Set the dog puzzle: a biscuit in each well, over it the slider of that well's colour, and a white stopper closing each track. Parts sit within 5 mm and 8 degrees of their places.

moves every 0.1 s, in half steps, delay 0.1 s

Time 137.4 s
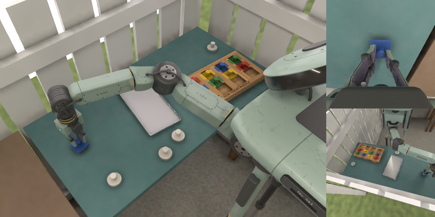C551 R422733404499600501442500419021e506679438

R606482548500470497500
R605484547500472497500
R605484547500472497500
R605486547500470497500
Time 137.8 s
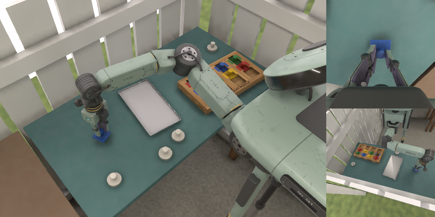C551 R441730412499600501457500410021e520676451

R605486547500470497500
R606486548500470497500
R606486548500470497500
R603488548500470497500e599514542
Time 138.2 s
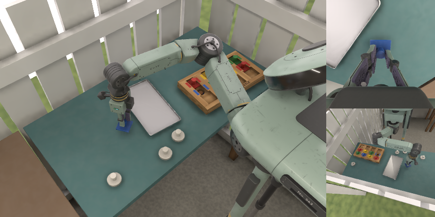C551 R463727422499600501478500403021e540674464

R603490548500472497500
R606490548500472497500
R608490549500470497500
R606490548500470497500
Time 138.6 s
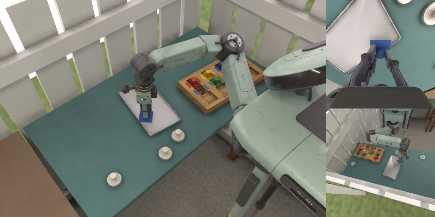C551 R488724433499600501501501400021e568678472

R605492547500470497500
R603494548500470497500e617508495
R605496550500470497500e625502483
R605496547500472497500e628494470
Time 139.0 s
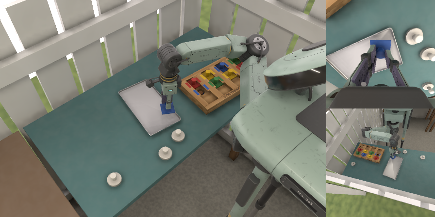C551 R510723443499600500522501402021e593681472

R606498548500472497500e625508464
R605500550500470497500e621504453
R603504548498470499500e619500441
R603506545498470499500e612500433
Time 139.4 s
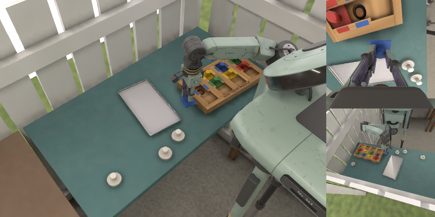C551 R532723453499600500542500409021e620681462

R593508542501472498500e597502432
R580512536501474498500e576508441
R555512525500480497500e546506461
R534510516498488499500e529500472
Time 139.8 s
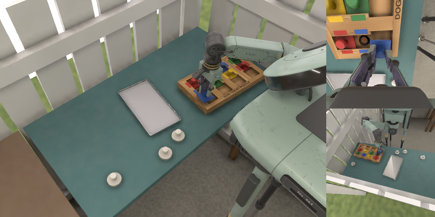C551 R547725460499600500557500418021e634683452

R515506507
hold
hold
hold
R500504500501500498500
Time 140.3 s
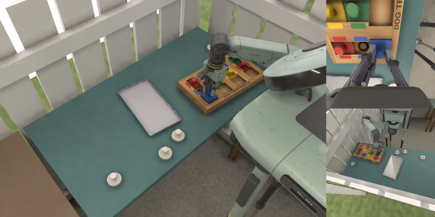C551 R550726461500600500560500420021e638683448

R502508501
R500516500
R500522500
R502520501
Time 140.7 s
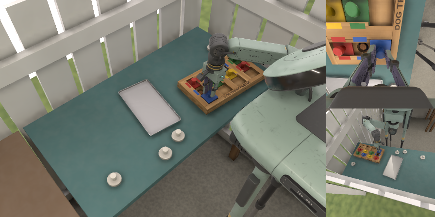C551 R550728461500600500560500420021e638683448

R502518504500500500500
R498514514
R491510526
R477510546
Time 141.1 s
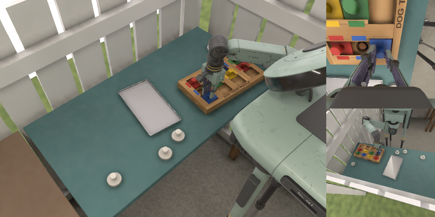C551 R549730462500600499560499420021e637685450

R465510560
R467510551
R477510533
R486506517
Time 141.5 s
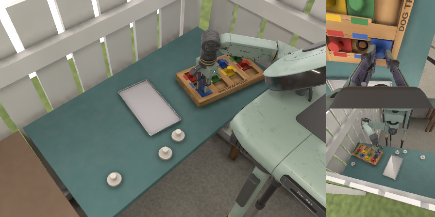C551 R544730471500600499559499419021e631684454

hold
hold
R501504498
R505504491
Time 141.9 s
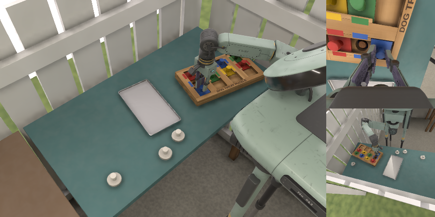C551 R543731472500600500559499419021e630684456

R515502479
R523502467
R531502458
R532502456
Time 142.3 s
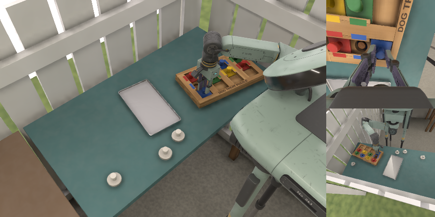C551 R546731467500600501560501420021e633684453

R525502464
R518502473
hold
R503502497498502499510
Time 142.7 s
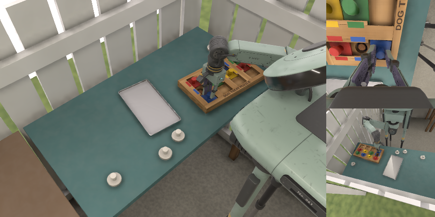C551 R550731461500600501560501420021e638685448

hold
hold
hold
hold
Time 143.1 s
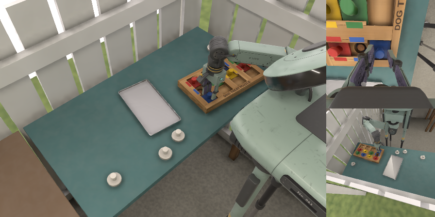C551 R550731461500600500560500420031e638685448

hold
R499500502500500500486
R497500503
hold
hold
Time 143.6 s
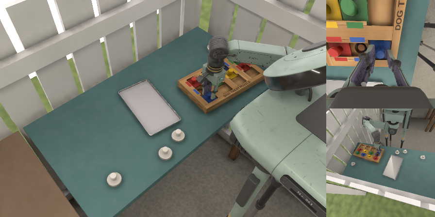C551 R550731461500600500560500420024e638685449

hold
R499500504
R492500512500500500495
R483500523
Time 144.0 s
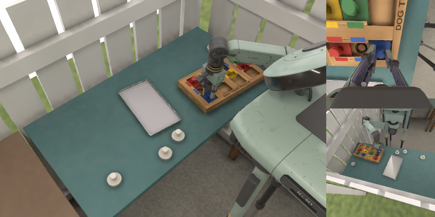C551 R550731462500600500560500420021e638685449

R473500538
R466500550
R469500542
R478500529
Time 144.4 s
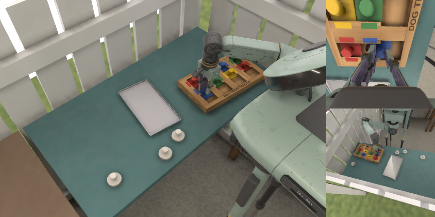C551 R544731470501600500560500420021e631684455

R490500515
hold
hold
hold
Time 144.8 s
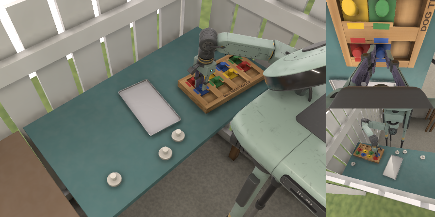C551 R542731473500600500560500420021e629684456

R500500500500500500510
R500500500500500500507
hold
hold
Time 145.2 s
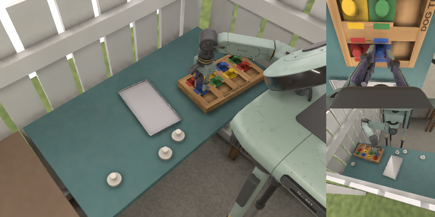C551 R542731473500600500560500420027e630684456

R500494497500500500505
R498480496
R487470484
R470468464
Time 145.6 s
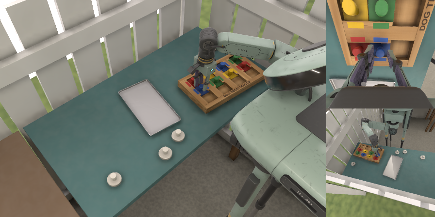C551 R542728472500600500560500420036e629682456

R453474441
R440482426
R432488416
R427492412
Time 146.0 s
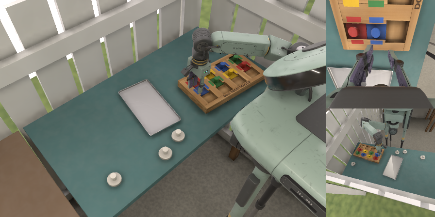C551 R531723459500600501560500420036e618675460

R429496414499500502500e422476531
R427498412e409490536
R427500412e398506540
R429502414e391508533
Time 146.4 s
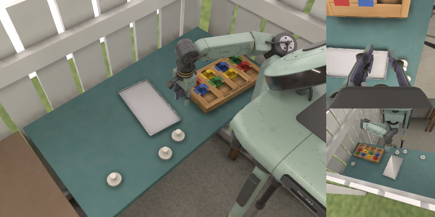C551 R518722443500600501560500420036e605671465

R429504411e387496522
R429504414e382500515
R431506415e377506509
R429508414e370518502
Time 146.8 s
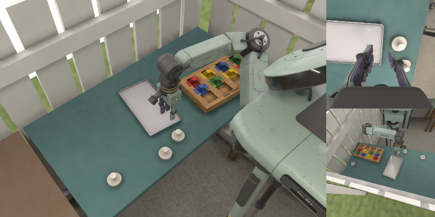C551 R501723423501600501560500420036e573671470

R429508414e377510490
R427506412e382500476
R429506414e381510470
R429508414e382516463
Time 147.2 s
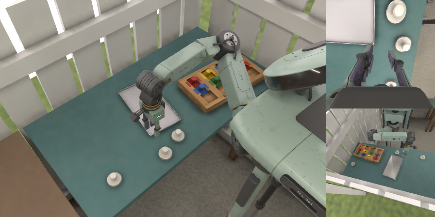C551 R486725405501600501560500420036e547673466

R431508415e395504453
R431508415
R429506414
R426506411
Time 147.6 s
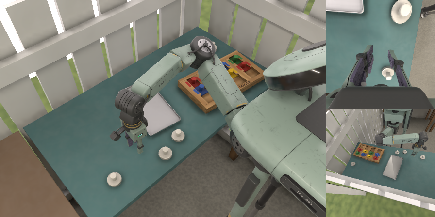C551 R472726386501600501560500420036e525673454

R434506420
R440504428499500504500
R454504446
R469502463
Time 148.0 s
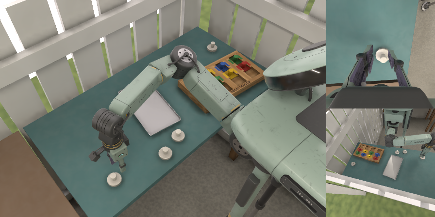C551 R460727372501600501560500420036e513672443

R481502482
hold
hold
hold
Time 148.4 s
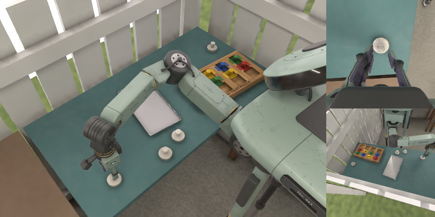C551 R455728366500600501560501420036e509673438

hold
R500518500
R502534501
R502538501
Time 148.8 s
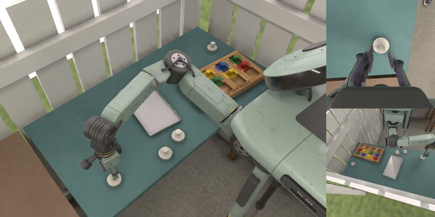C551 R455730366499600501560501420036e509674439

R500528500498500499481
R500516500
R500508500500500500500
hold
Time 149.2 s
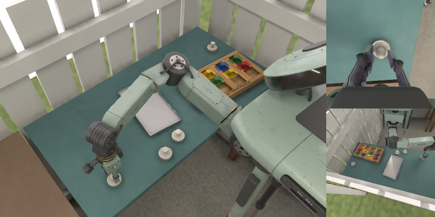C551 R455735366500600500560500420032e509676439

hold
hold
R503498503
R514490514500500500494
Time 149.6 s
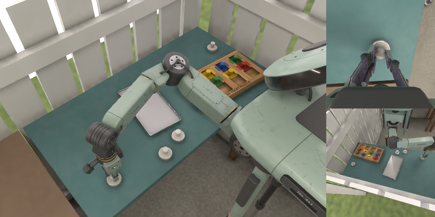C551 R455736366500600500560500420021e509676439

R531482531
R551478554
R570476572
R577476579
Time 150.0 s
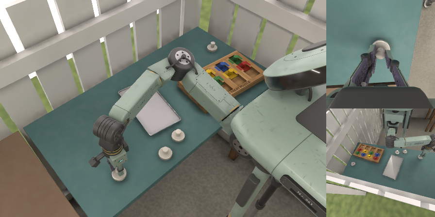C551 R462732373499600500560501420021e515674446

R582474583e589498568
R580476578
R581476581
R581476581
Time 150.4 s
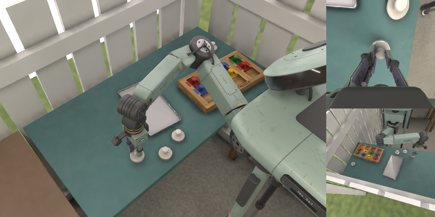C551 R480727391499600500560501420021e540673463

R579478580
R579480580
R581482581
R579486580
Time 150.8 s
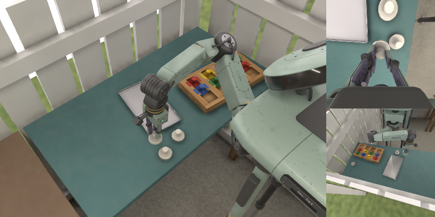C551 R495722406499600500560501420021e557676470

R579490580e620522513
R579492580e630508498
R581494581e640492480
R579498580e634500472
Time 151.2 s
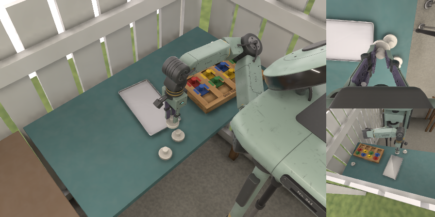C551 R513720425499600500560500420021e591680472

R581502581e630502461
R579506580501500498500e624498450
R579506580e614496442
R581508581e608496434
